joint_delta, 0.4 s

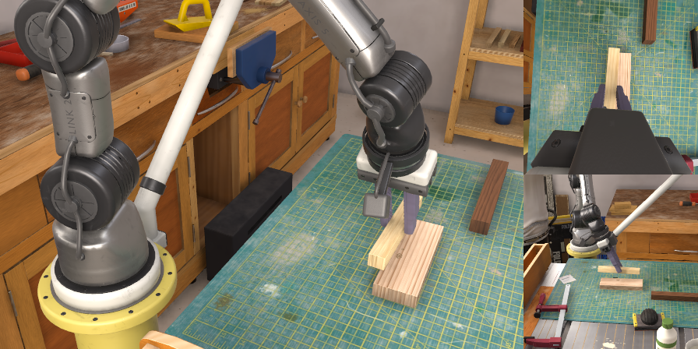R joints -17 1 26 110 38 41 -100, 319 201 74, 1 42 -91, 100 -3 0, 20. Camera 445 -420 497, -40 77 -50, 89 46 0

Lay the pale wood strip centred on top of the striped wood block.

R500543500452503516472480
